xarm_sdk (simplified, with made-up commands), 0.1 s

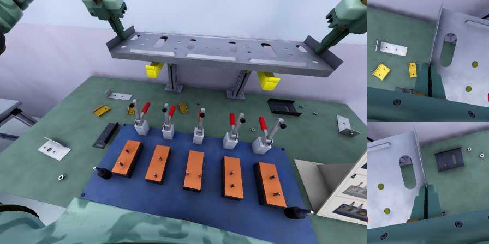R 667 -353 346, 34 0 -94, -1 -100 0, 3. L 671 344 345, 33 -1 -94, -1 -100 0, 3. Base. Head 10 52. Camera 164 13 511, 61 11 -79, 17 -98 0
right.set_servo_cartesian([666.6, -352.7, 346.4, 180.0, -19.8, -0.3])
right.set_gripper_position(21)
left.set_servo_cartesian([671.4, 344.3, 345.4, 179.8, -19.3, -0.4])
left.set_gripper_position(21)
base.move(0.0, 0.0, 0.0)
head.move(10.0, 52.0)

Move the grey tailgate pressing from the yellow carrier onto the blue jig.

right.set_servo_cartesian([665.4, -353.1, 362.6, 180.0, -20.1, -0.3])
right.set_gripper_position(0)
left.set_servo_cartesian([670.1, 344.9, 359.6, 179.7, -19.7, -0.5])
left.set_gripper_position(0)
base.move(0.1, -0.2, 0.0)
